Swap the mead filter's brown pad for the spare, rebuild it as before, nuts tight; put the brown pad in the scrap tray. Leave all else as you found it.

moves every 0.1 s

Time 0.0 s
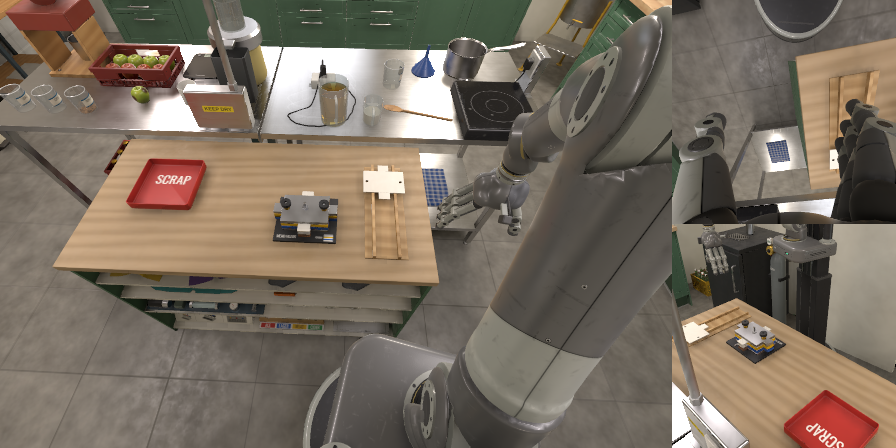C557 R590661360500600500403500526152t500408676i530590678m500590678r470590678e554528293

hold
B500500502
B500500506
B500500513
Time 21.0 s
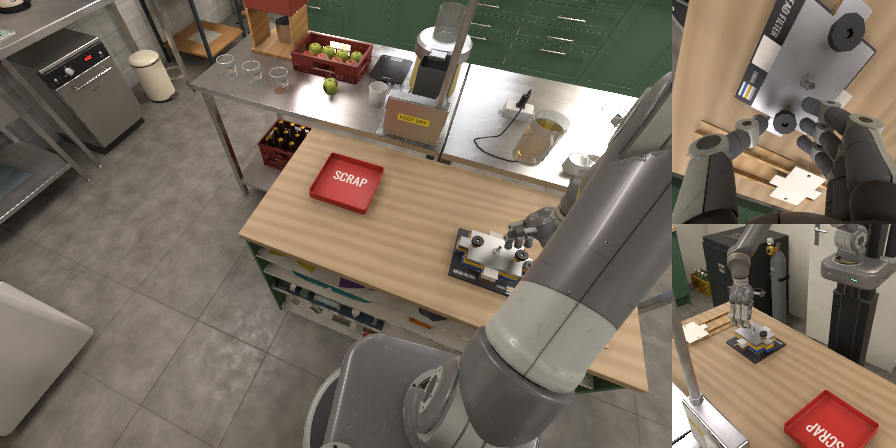C557 R632688351500600500501500600043t500466676i530531678m500532678r470531678e582546308

R500500499499557500500
R499500500500557500500
R499500501500556500500
R499500501500556500500
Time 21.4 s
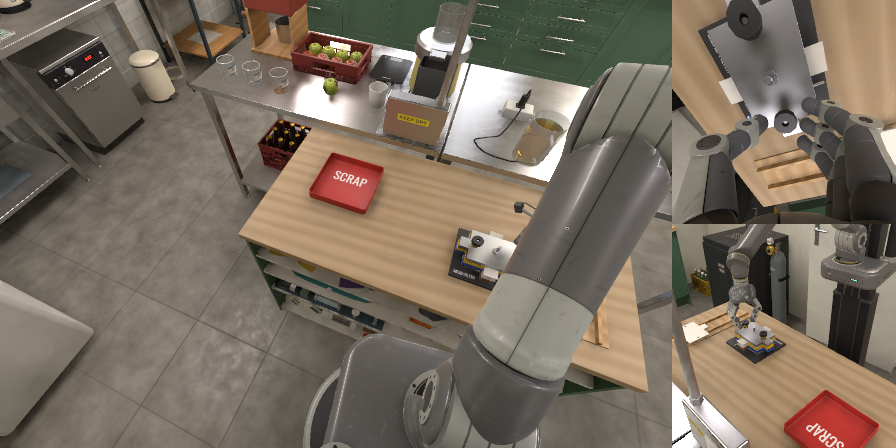C557 R632688352499600500578501562043t500466676i530531678m500532678r470531678e575548314

R500500500500556499500e479508518
R500500500500556499500
R499500501500556500500
R500500500500557500500
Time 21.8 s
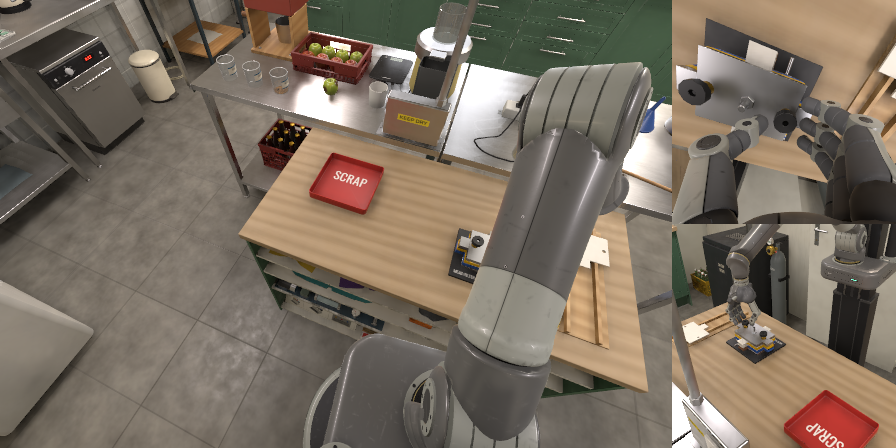C557 R632688352500600500598500480043t500466676i530531678m500532678r470531678e566552322

R501500500500557500500
R500500501500556500500
R500500500500556500500
R500500500500557500500
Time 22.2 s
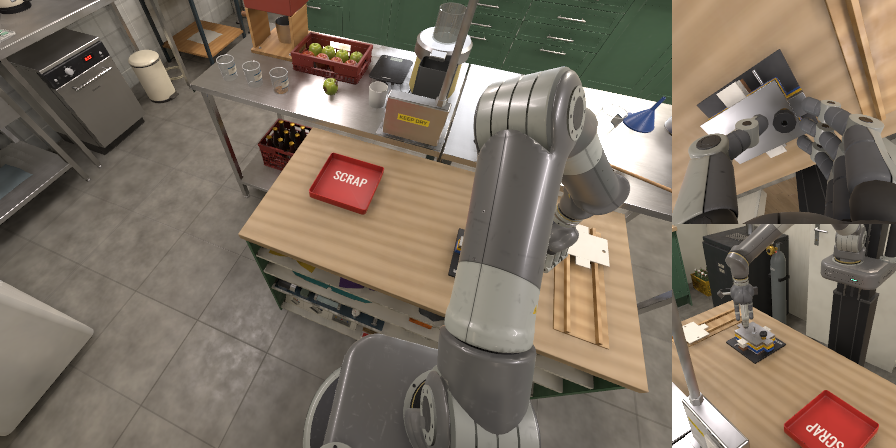C557 R632688352500600500546500411043t500466676i530531678m500532678r470531678e557558329

R501500500500557500500e478523519
R501500500500556499500
R500501500500556500500
R500501500500556500500
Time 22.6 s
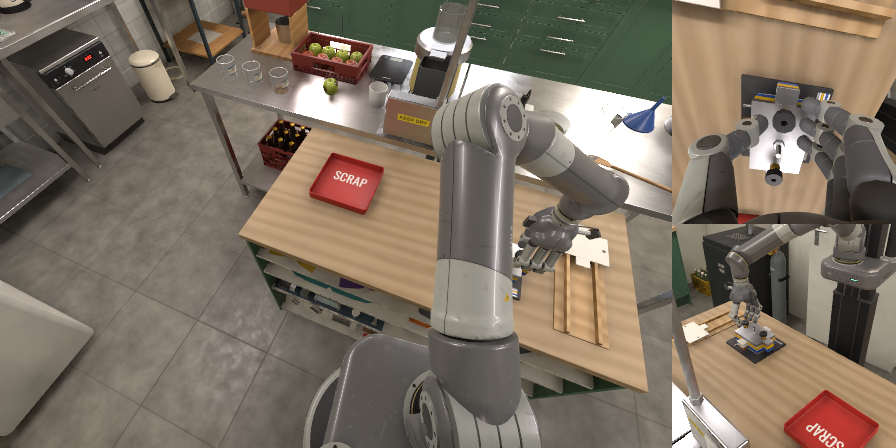C557 R632688352500600500461500408043t500466676i530531678m500532678r470531678e548569337

R501500500500556500500
R500501500500555500500
R500503499500553500500
R501503499500544500500e488533512
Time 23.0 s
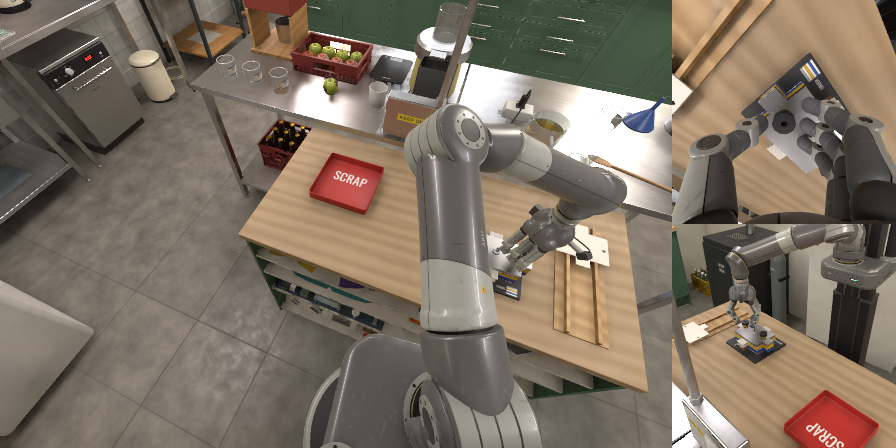C557 R632688352500600500406500466043t500466676i530531678m500532678r470531678e541581343

R501503499500531500500
R500502501500517500500
hold
R500500499
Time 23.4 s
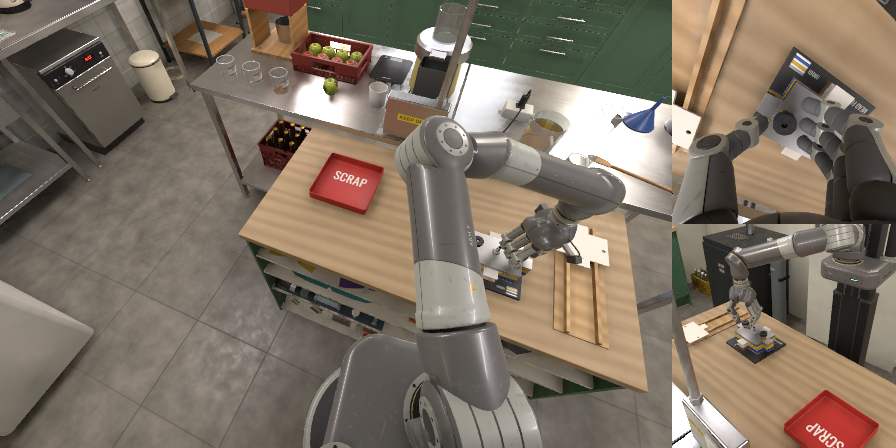C557 R632689352501600500401500488043t500466676i530531678m500532678r470531678e539588345

hold
Rt500504499i500497500m500496499r500497500
R500500500t500506499i500490500m500494499r500495500
R500500500500499500500t500505500i500495500
R500500500500498500500t500504500i500496500m500496500r500495500
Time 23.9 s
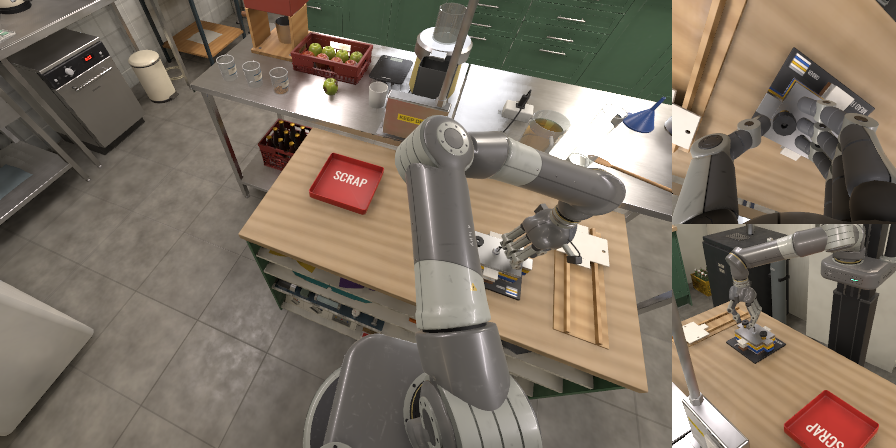C557 R632689352500600500401500487034t500470675i530525678m500528678r470527678e539588345

R500500500500497500500t500504500i500497500m500501500r500495500
R500500500500493500500t500505500r500495500
R500500500500487500500t500504499i500499500m500498500r500499500
R500500500500479500500t500514495i500494498m500491498r500495498
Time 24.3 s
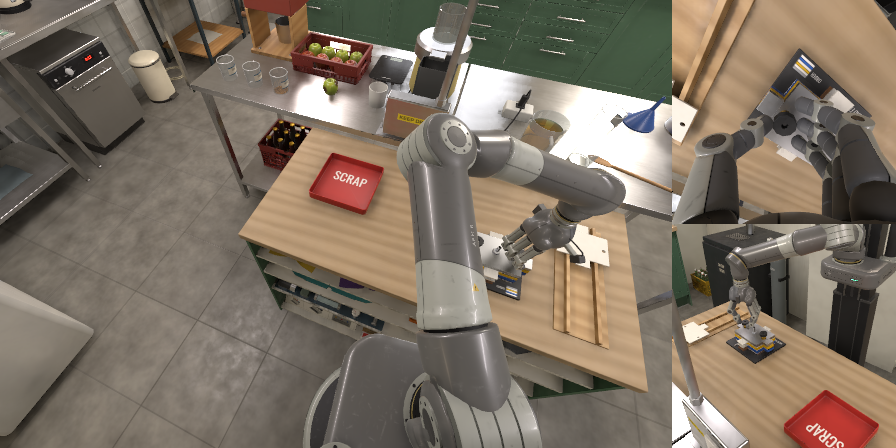C557 R632689352501600500403500475031t500473676i530522678m500528678r470522678e539586344

R499500500500470500500t500524490i500489496m500486496r500490496
R499500500500459500500t500526488i500488495m500485495r500488495
R498499500499451500500t500525489i500490497m500483495r500490497
R498499499499447500500t500522491i500495499r500495499
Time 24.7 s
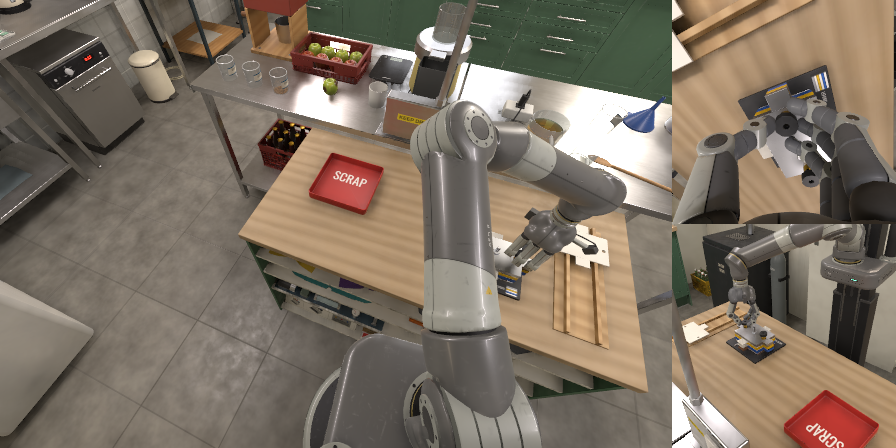C557 R632689352500600500434500425026t500478674i530511673m500527678r470512673e543577341

R497499498500446500500t500520492i500499500m500483495r500499500
R498499497500446500500t500517494i500502501m500484496r500502501
R498499497500446500500t500514495i500504502m500487497r500504502
R498499497500446500500t500512496i500504502m500488497r500504502e516478485
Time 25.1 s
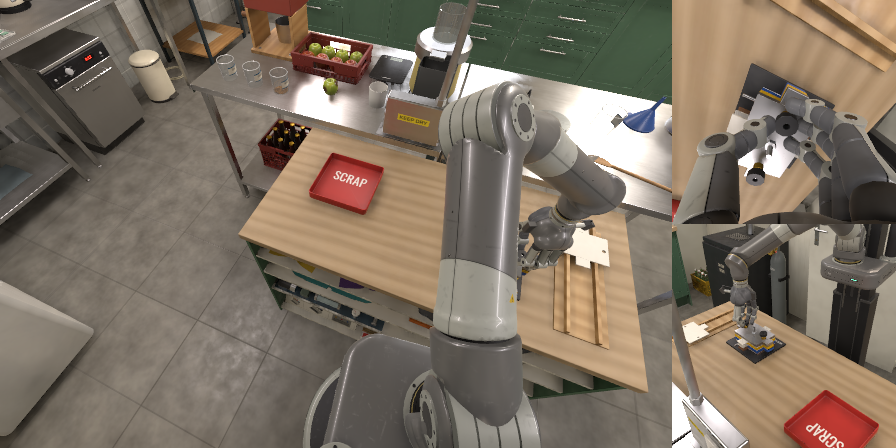C557 R632689352500600500501500400026t500478675i530510674m500527678r470511674e551566335

R499499496500446500500t500510497i500504502m500489498r500504502
R499499496500446500500t500508497i500504501m500490498r500504501
R500500497500446500500t500507498m500491498
R500500497500446500500t500506498i500503501m500492498r500503501
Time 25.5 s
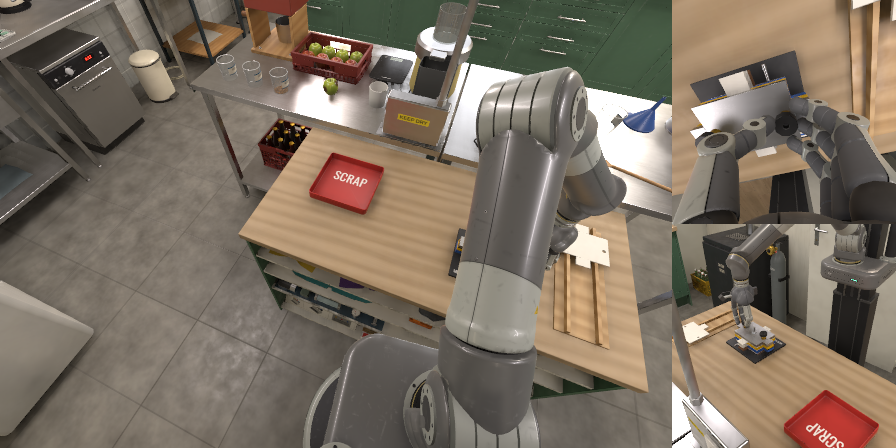C557 R632689352500600501581500442027t500477675i530515676m500527678r470516676e559557328

R501500497500446500500m500491498
R501500497499446500500t500507498i500500501m500490498r500500501
R501500497499446500500
R501500498500446500500e518491485
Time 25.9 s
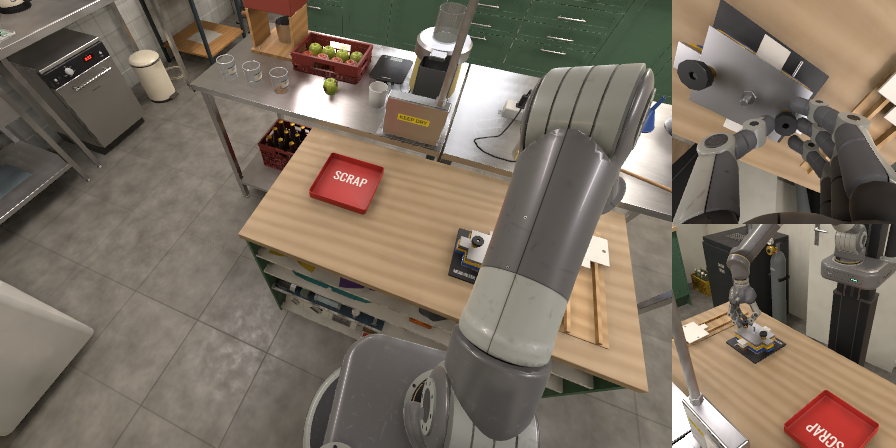C557 R631689352500600500598500521027t500476675i530516677m500526679r470517677e567551320

R501500498500446501500m500491498
R502500498500447500500t500506498i500501500m500492498r500501500
R502500499500447500500t500504499i500502500m500493498r500502500
R501500499500446500500t500503499
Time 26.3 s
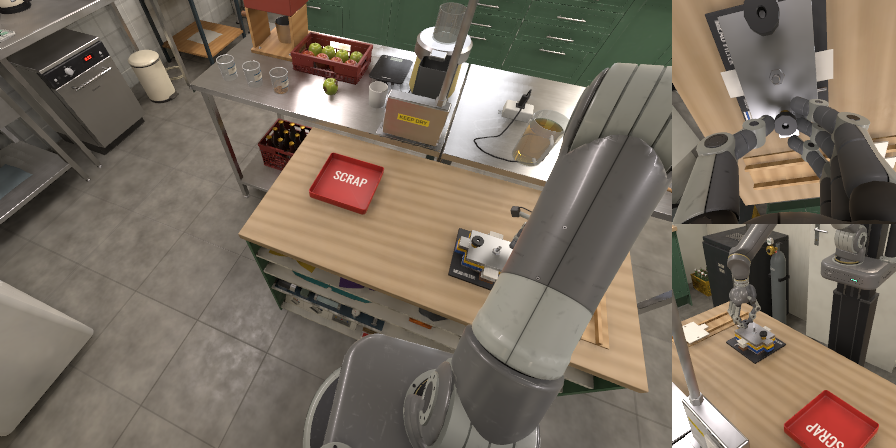C557 R632688352500600500550500586027t500476676i530517677m500526679r470518677e575547314

R501501499500446500500
R501500499499446500500t500505499
R501500500499447500500t500507498i500499500m500492498r500499500
R501501500500447501500t500508498m500491498
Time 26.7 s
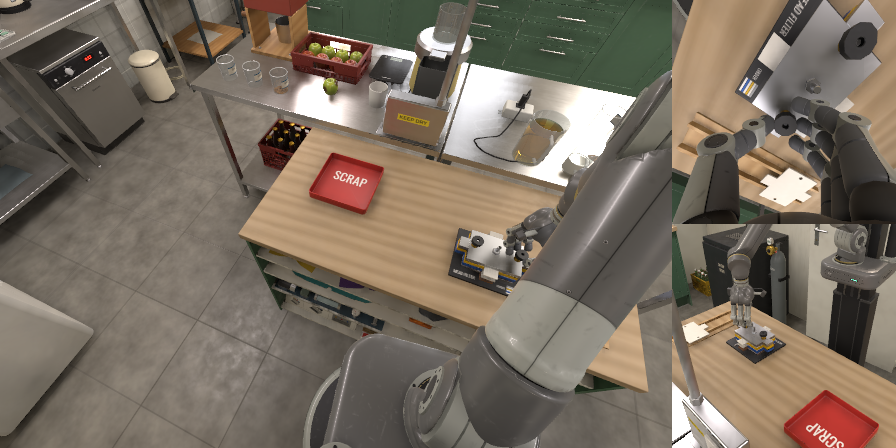C557 R632688351500600500470500595027t500476676i530518677m500526679r470519677e583546307

R501500500500446501500e514499489
R500500500500446500500t500507498
R499501501500447500500t500504499i500501500m500492498
R499501501500447500500t500503499m500493498r500501500
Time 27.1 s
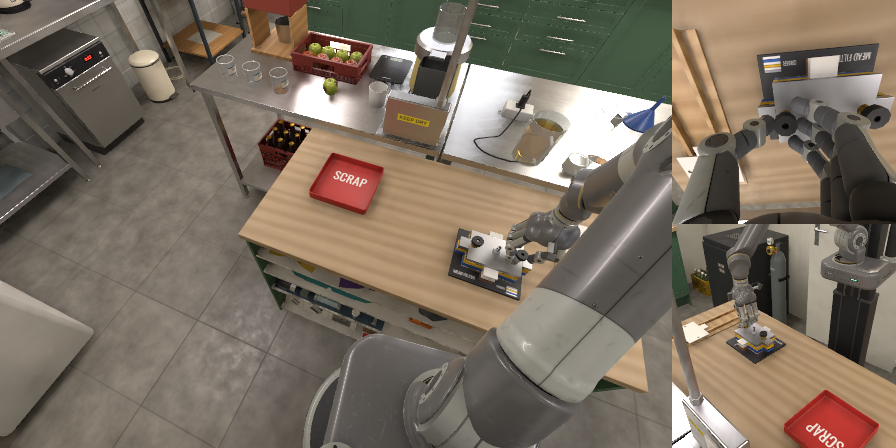C557 R632689351500600500409500541027t500476676i530517677m500526679r470518677e589546302

R499501500500446500500t500503499i500502500m500494498r500502500
R499501500500446500500t500502499
R499501500500448500500t500504499
R499501500500457501500t500507498i500499500m500493498r500499500
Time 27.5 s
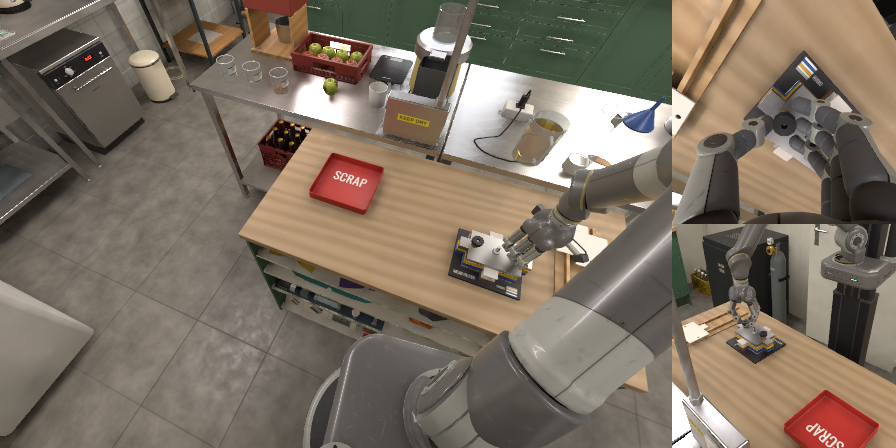C557 R632689352501600500408501461028t500474676i530519677m500525678r470519677e596546296

R499501500500469501500t500511497i500497500m500492498r500497500e517505486
R499500500500483500500t500513496i500496499m500491497r500496499
Rt500512496
Rt500509497i500499500m500491498r500499500
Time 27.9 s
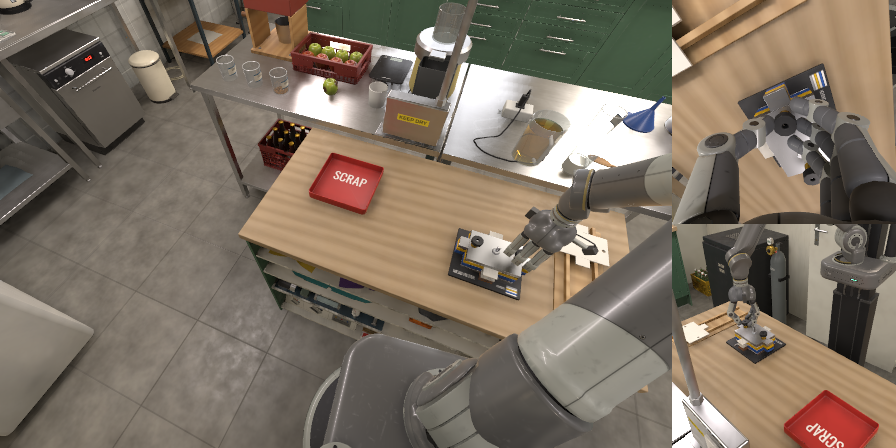C557 R632689352501600500424501435027t500476676i530516676m500526678r470516676e600547292

Rt500506498i500502500m500492498r500501500
Rt500505499i500502501m500494499
Rt500502499i500501500m500498499e504502497
Rt500499500i500499500m500501500
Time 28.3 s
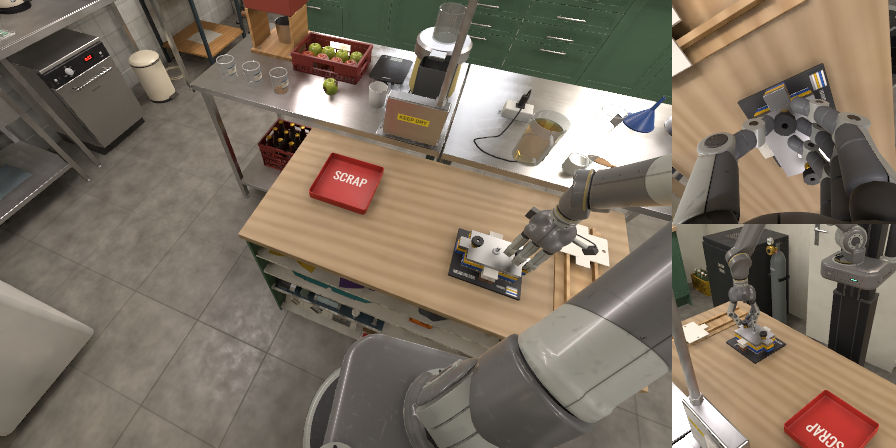C557 R632688352501600500424500435028t500475676i530517677m500526679r470517677e601548291

R499501499500503500500t500499500i500501500m500502500r500501500e504502497
R499501499500505500500t500498500i500503500m500503500r500503500e504502497
R499500499500510500500t500497500i500504500m500505500r500504500
R500500499500517500500t500492500i500512501m500507500r500511501
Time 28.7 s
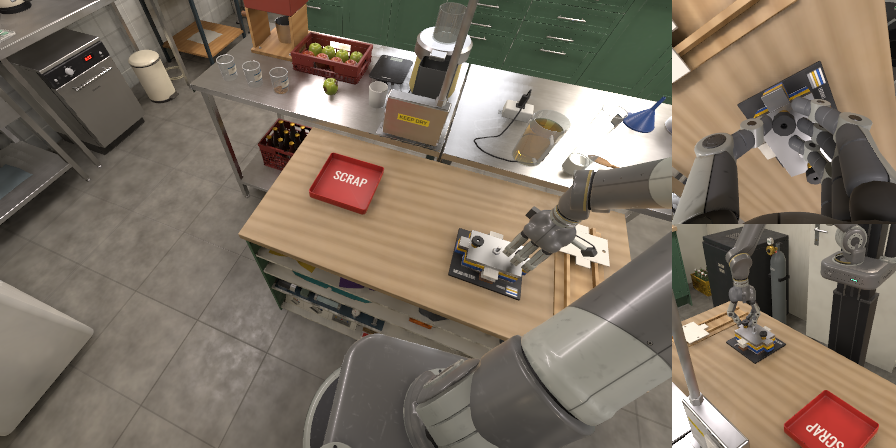C557 R632688352501600500419501442034t500472676i530519677m500529679r470519677e602548291

R500499500500526500500t500492499i500511501m500503500r500511501
R500498500500535500500i500509501r500509501
R500497500500545500500t500498500i500505501
R500497500500552500500t500501500i500503500
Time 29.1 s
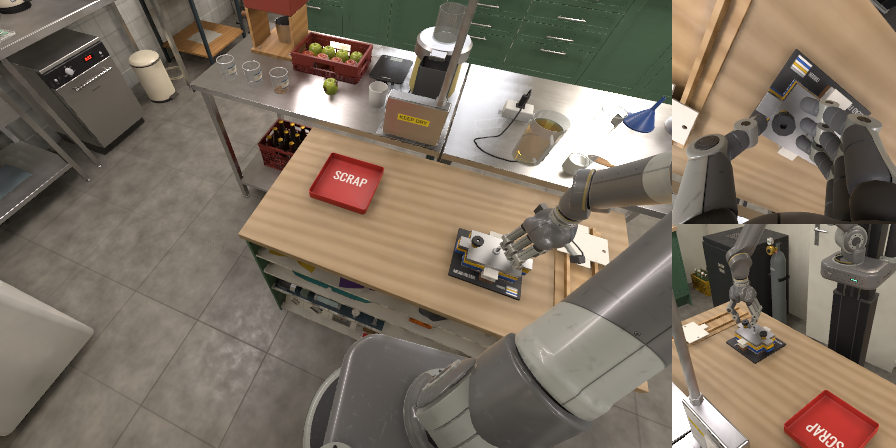C557 R632688352500600500400500492044t500465676i530530678m500532679r470530678e598546294

R500498500500555500500r500502500
R500499500500557500500i500501500
R500499500500557500500
R500499499500556500500
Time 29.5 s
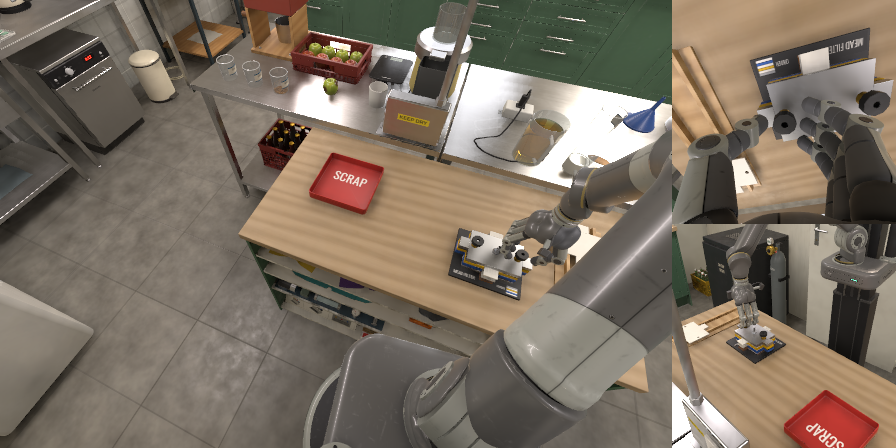C557 R632687352500600500430500571043t500466676i530532678m500532679r470532678e591545299

R500500499500556500500
R500500500500557500500
R499500500500557500500
R499500500500556500500
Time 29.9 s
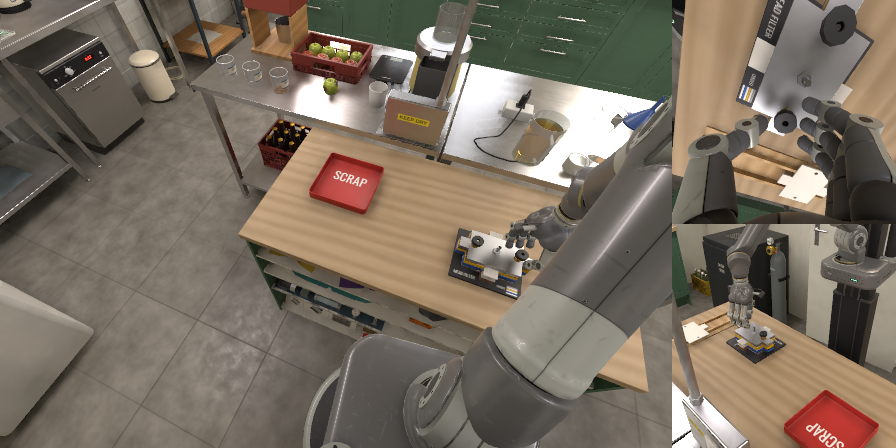C557 R632687351500600500499500600043t500466676i530532678m500532679r470532678e584545305

R499500500500556500500
R500500500500556500500
R500500500500557500500
R499500500500557500500e480506518
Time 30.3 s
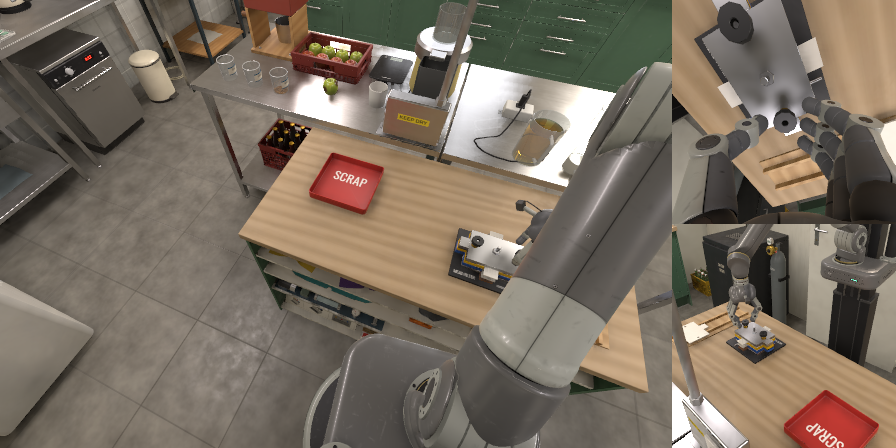C557 R632687351500600500583500555043t500466676i530532678m500532679r470532678e577546311

R499500500500556500500
R500500501500556500500
R500500501500556500500
R500500501500556500500
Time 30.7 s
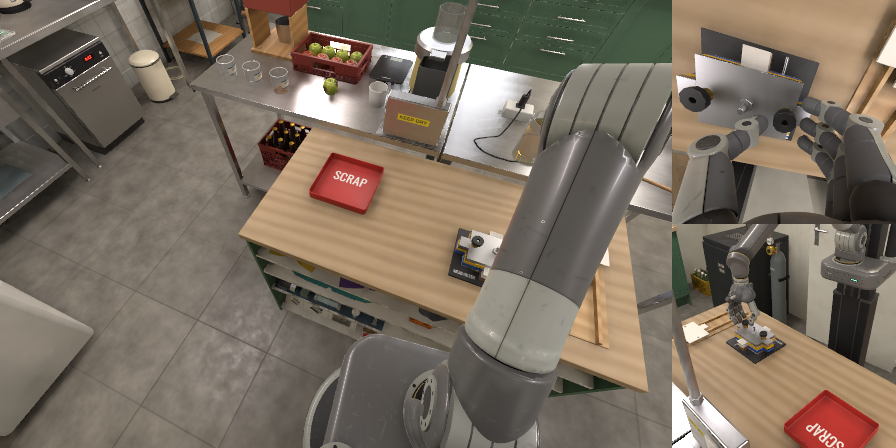C557 R632687352500600501598500482043t500466676i530532678m500532679r470532678e568550319

R500500500500557500500
R500500500500557500500
R500500500499556500500
R500500500499556500500
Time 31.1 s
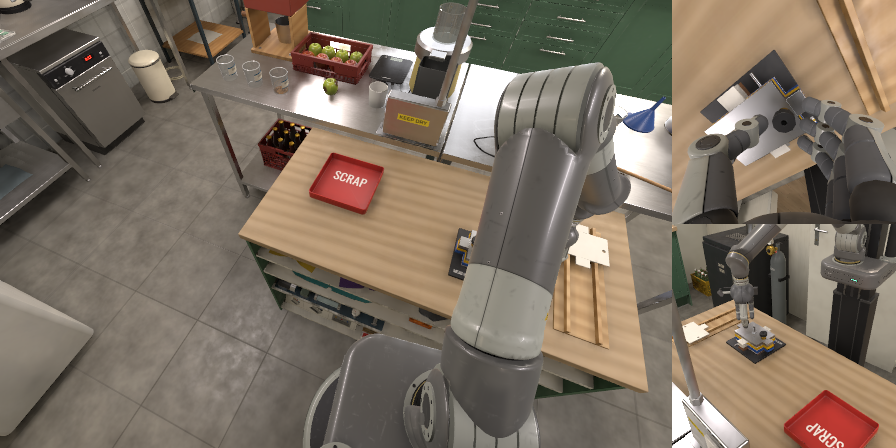C557 R632687352500600500538500408043t500466676i530532678m500532679r470532678e560555327

R501501500500556500500
R501500500500556499500
R501500500500557499500
R500500500500557500500
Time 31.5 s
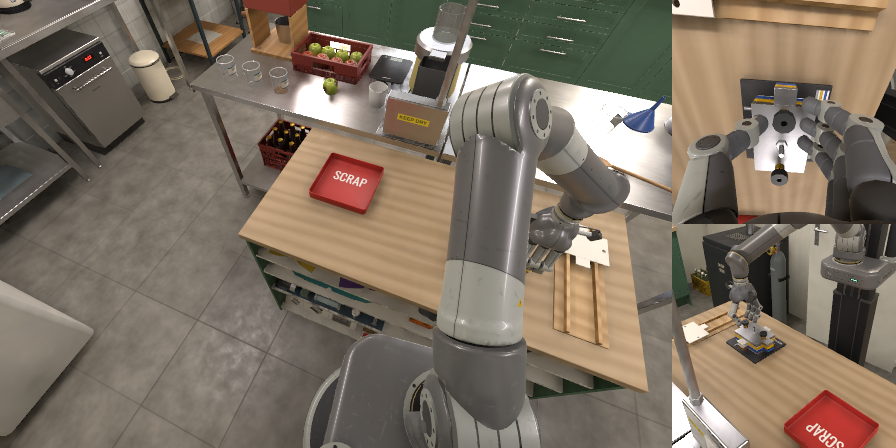C557 R632687352500600500453500412043t500466676i530532678m500532679r470532678e551564334

R500502500500556500500
R501503499500554500500
R500503499500545500500e485531515
R500502500500532500500
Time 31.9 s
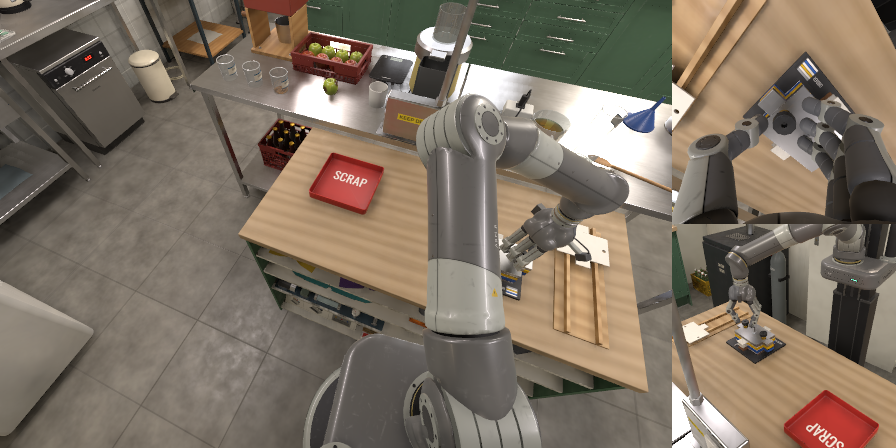C557 R632688352500600500404500473043t500466676i530532678m500532679r470532678e543577341

R500502500500517500500
hold
hold
hold
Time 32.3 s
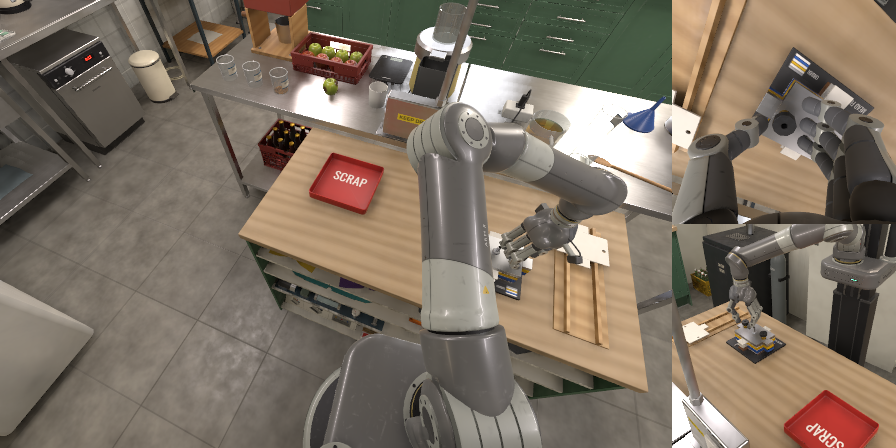C557 R632689352500600500401500488043t500466676i530532678m500532679r470532678e542580342

Rt500503500i500497500m500496499r500497500
R500500500500499500500t500510500i500490500m500494499r500490500
R500500500500498500500t500506500i500495500m500494500
R500500500500496500500t500505500i500495500m500495500r500496500
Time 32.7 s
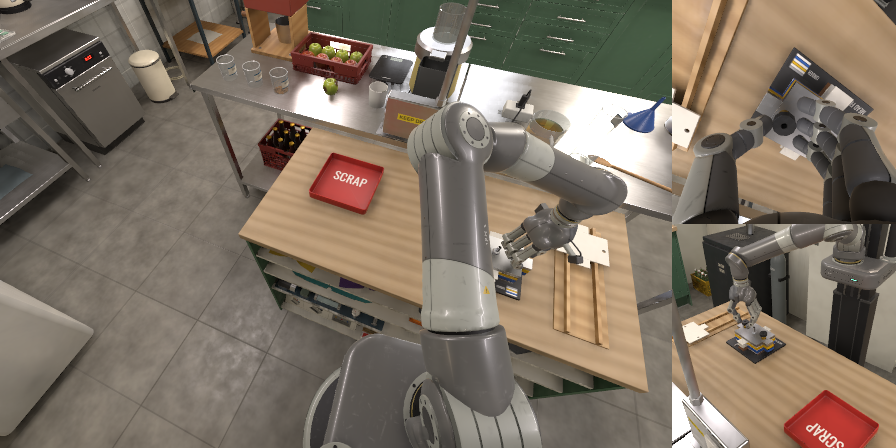C557 R632689352500600500401500485031t500472676i530525678m500527678r470524678e542580342

R500500500500492500500t500504500i500496500m500495500r500497500
R500500500500487500500t500501500i500499500m500499500r500501500
R500500500500478500500t500511496i500495498m500495498r500495498
R500500500500469500500t500521492i500491497m500489497r500490497
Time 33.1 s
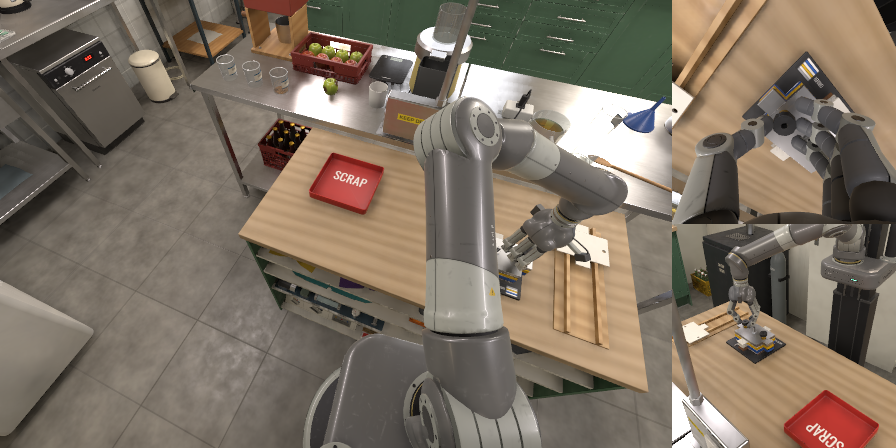C557 R632689352500600500409500459028t500475675i530521677m500526678r470521677e544576341

R500500500500459500500t500526489i500488496m500485495r500487496
R499499500500450500500t500524490
R498499499500446500500t500522491i500494498m500483495r500494499
R498499498500446500500t500517493i500499500m500485496r500499500
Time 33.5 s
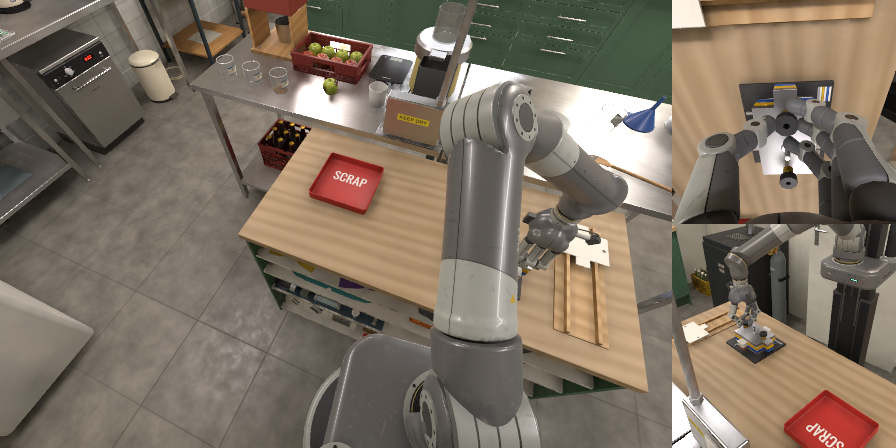C557 R632689352500600500462500407026t500478675i530511674m500527678r470510674e550567336

R498499497500446500500t500513495i500502501m500487497r500502501
R498499497500446500500t500510497i500505502m500489498r500505502
R499499497500446500500t500507498i500505502m500491498r500505502
R499500497500446500500t500506498i500505502r500505502
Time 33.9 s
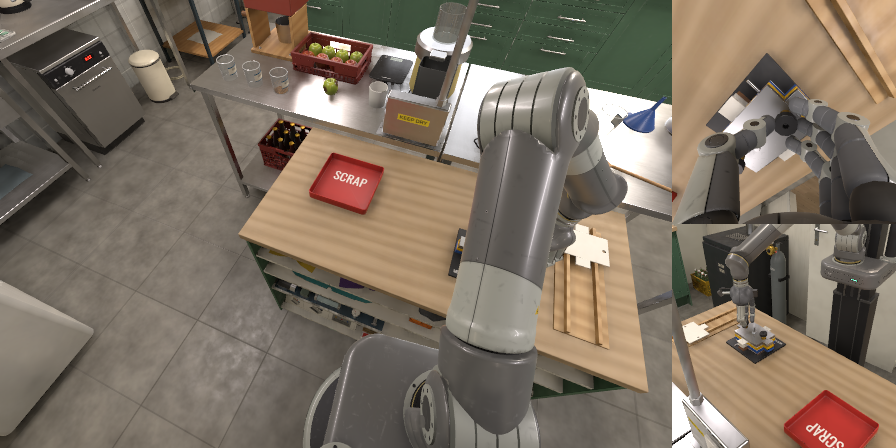C557 R632689352500600500544500410027t500477675i530515676m500527679r470514676e558558329

R499500497500447500500t500505498i500504501m500492498r500504501
R500500497500446500500i500503501m500493498r500503501
R500500497500446500500t500505499m500492498
R500500497500447500500t500507498
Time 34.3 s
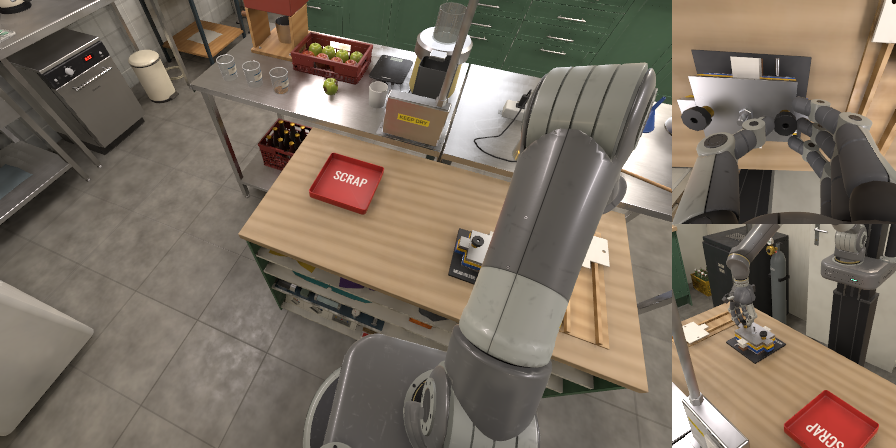C557 R632688352500600500596500472028t500475676i530518677m500526678r470518677e566551321

R500500497500446500500t500509497i500499500m500491498r500499500
R501500498500446501500
R501500498499446501500
R501500498500446500500t500508498
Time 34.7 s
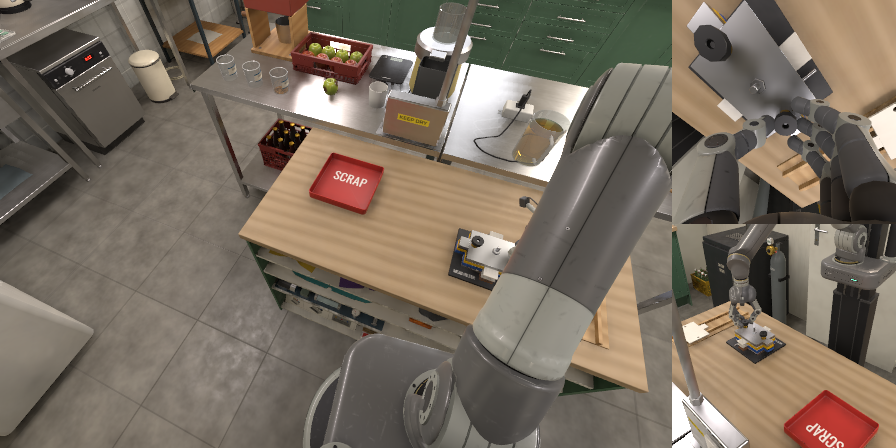C557 R631688352500600500585500552027t500476675i530518677m500527679r470517677e575548314

R501500498500447500500t500507498
R501500499500446500500
R501500499500446500500t500505498i500501500m500492498r500501500e515498488
R501500499500446500500m500493498
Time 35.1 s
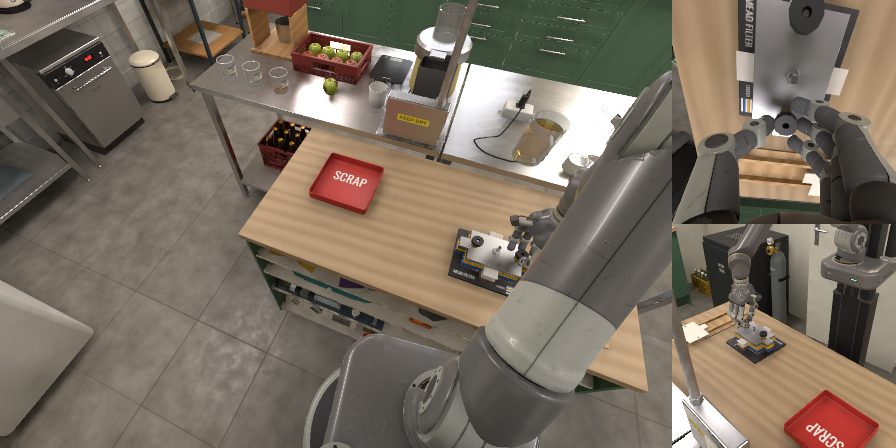C557 R632688351500600500519500598028t500476676i530518677m500527679r470517677e582546308

R501500500499447500500t500504499
R501500500499447500500m500492498
R501500500500446501500t500506498m500491497
R500500500500446501500m500491498
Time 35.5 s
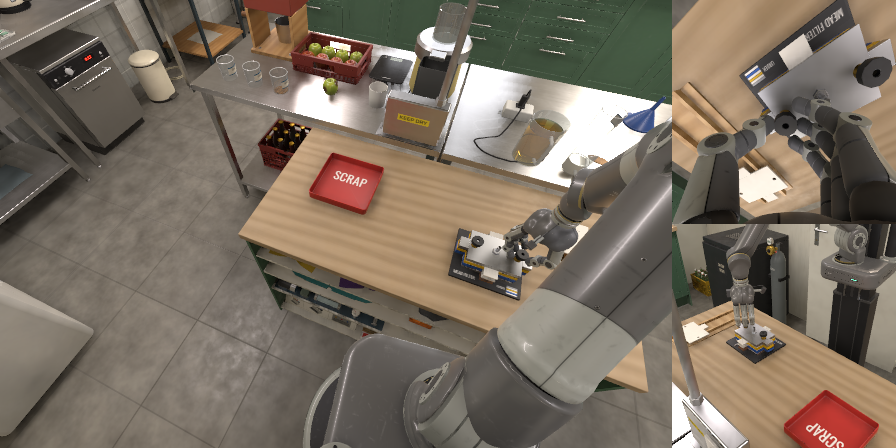C557 R632688351500600500440500580028t500476676i530518677m500527678r470517677e589545302

R500501500500447500500
R500500500500447500500t500507498i500499500r500499500
R499500500500446500500
R499501500500446500500
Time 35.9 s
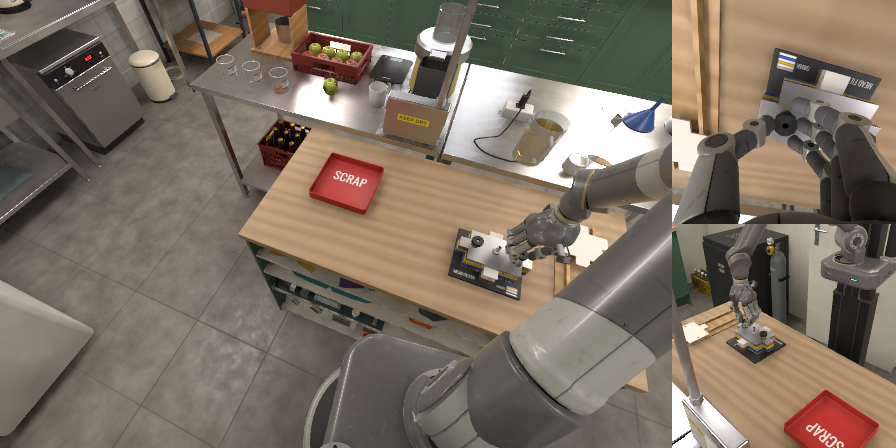C557 R632688352500600500400500509027t500476676i530518677m500527679r470517677e595546296

R499501500500447500500
R499500500500449500500t500506498i500501500r500501500
R499500500500458500500m500493498
R499500500500470501500t500505498
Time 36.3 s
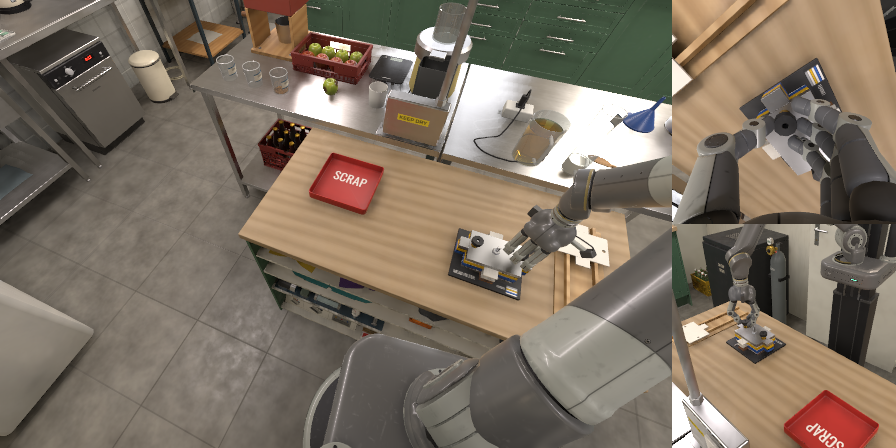C557 R632688352501600500418501442027t500476676i530518677m500526679r470517677e601547291

R499499499499484501500t500505499m500492498
R499498499t500506498
R499496500t500508498i500499500m500491498r500499500
R499494499e501498494
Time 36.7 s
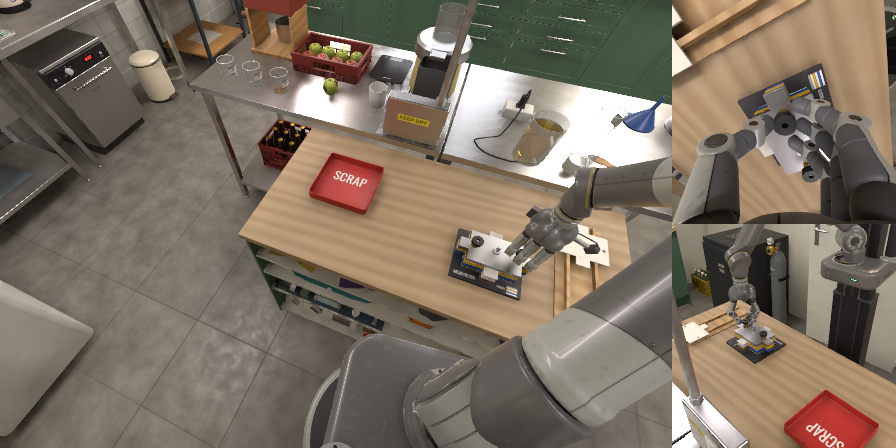C557 R632687352500600499424500435027t500475676i530518677m500526679r470517677e602548290

R499494499e501498493
R500495499500501500500t500507498m500493497
R499496500t500505498i500501500r500501500
Rt500503499i500502501m500493498r500502501
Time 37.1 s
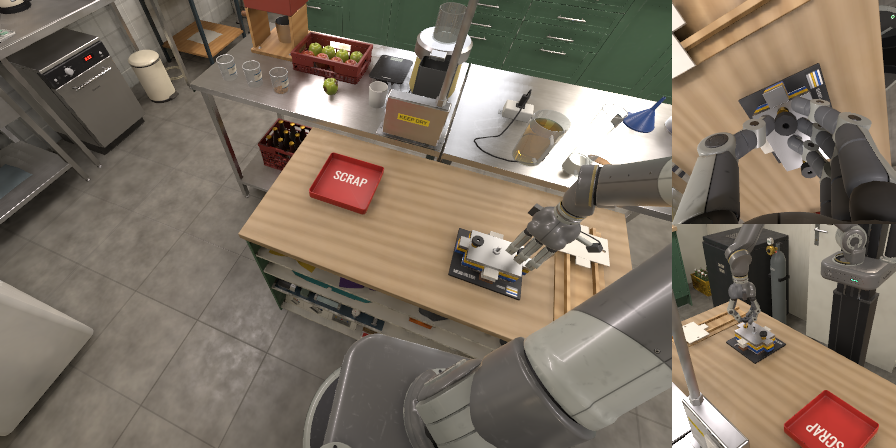C557 R632685352500600500424500435028t500476676i530518677m500527679r470517677e602547288

Rm500494499
Ri500501500m500492498
R500499500t500504499
R500495501
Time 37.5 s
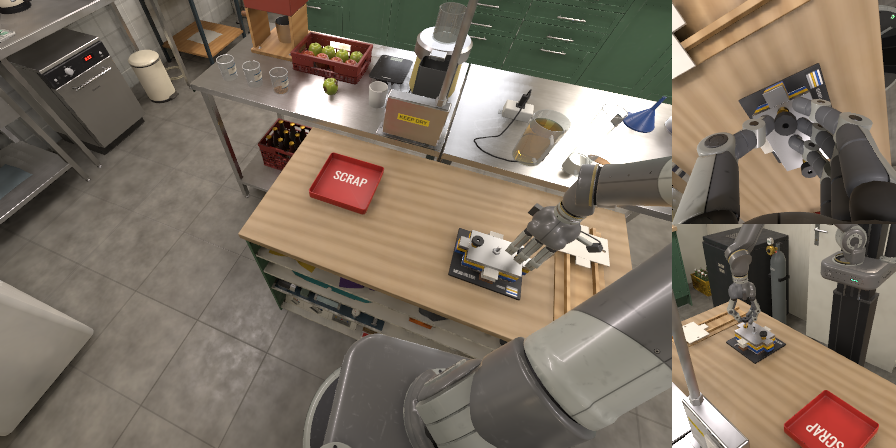C557 R632684352500600499424500435028t500476676i530519677m500527679r470518678e602547288

R498490501
R491487503500502500500
R482486507500505500500
R468488514500508500500
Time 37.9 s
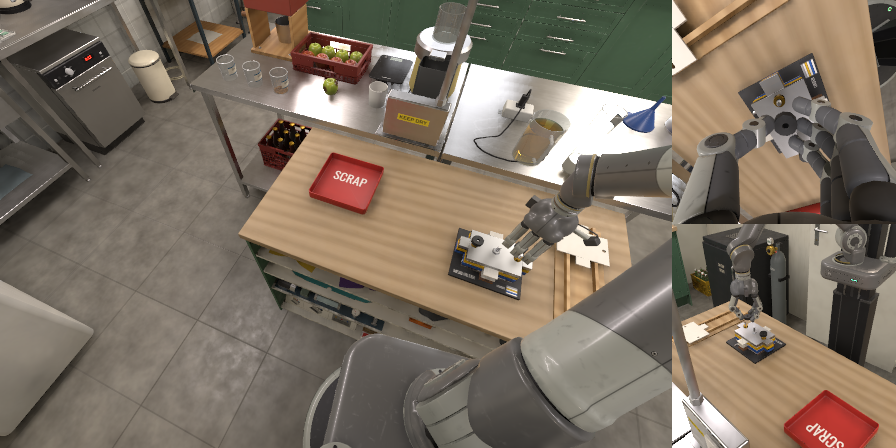C557 R626679354500600500420500440028t500476676i530519677m500527679r470518678e598543287

R455493519500511500500
R447497523500513500500
R443499523500514500500
R442499524500515500500
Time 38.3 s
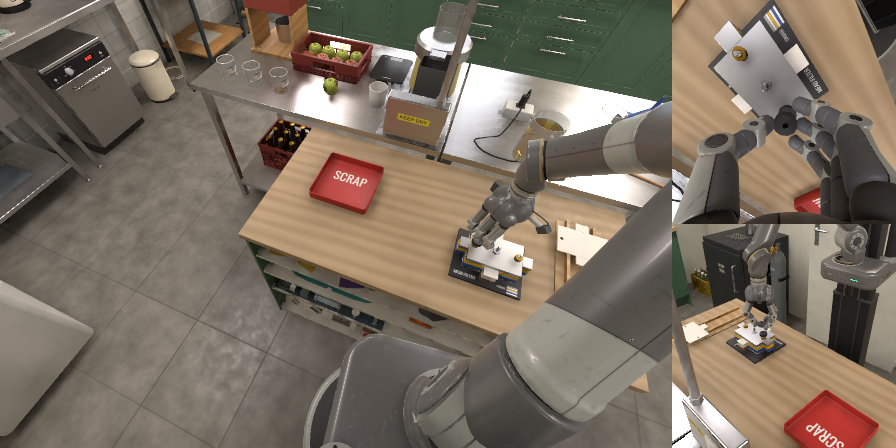C557 R602677364501600500410501457028t500476676i530519677m500527679r470518678e588540294

R441500524500515500500
R443502524500514501500
R448505522500513501500
R457512518500511500500
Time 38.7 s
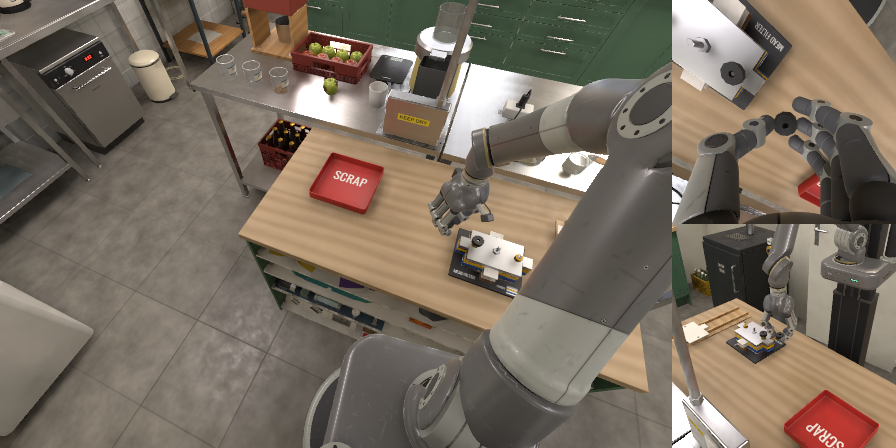C557 R578679374500600500403500477028t500476676i530519677m500527679r470518678e577540303

R466521514500509500500
R478530509500506501500
R489537505
R497540502501501500500
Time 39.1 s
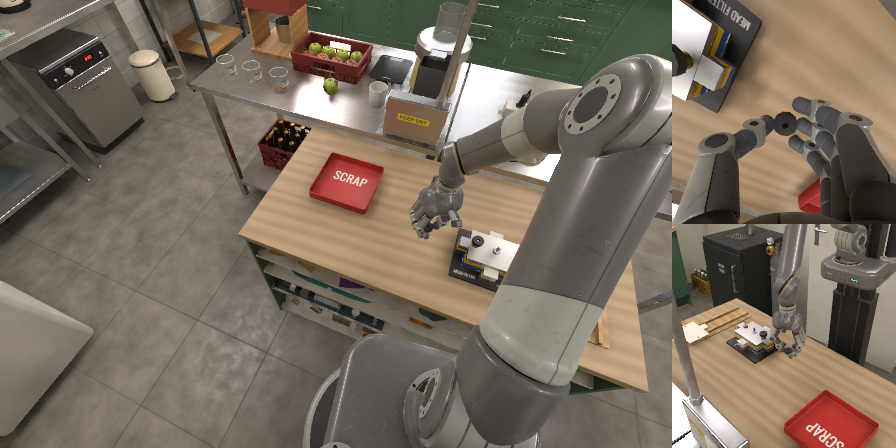C557 R569694378500600499401500485028t500476676i530519677m500527679r470518678e573547314

R499539500
R499532500
R501524500
R501516499
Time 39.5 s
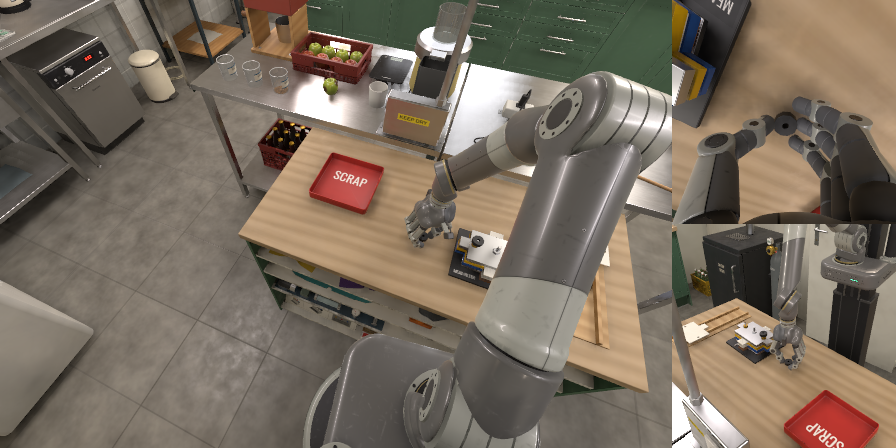C557 R569707378500600499401500485028t500476676i530519677m500527679r470518678e574556322

R500510499
R500504500
R500501500
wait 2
Rt500502500m500496499
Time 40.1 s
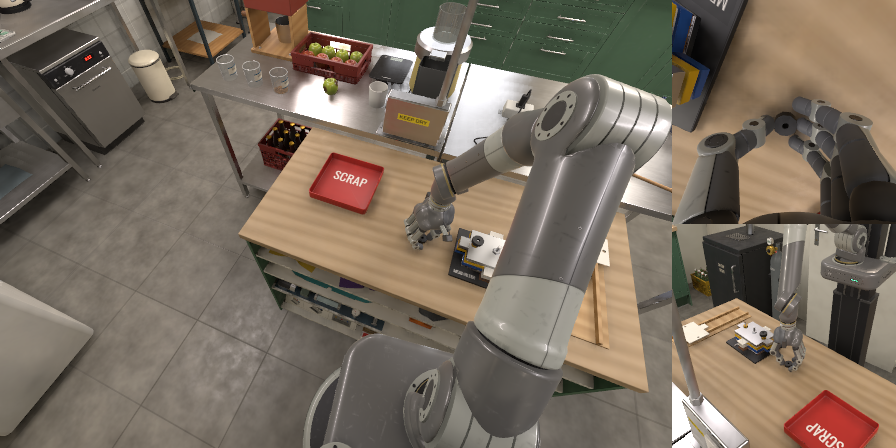C557 R569709378500600500401500485028t500476676i530519677m500527679r470518678e574557323

Rt500501500m500499500
Rt500499500i500502500m500502500r500502500
Rt500497500i500503500m500503500r500503500
Rt500496500i500505500m500504500r500505500
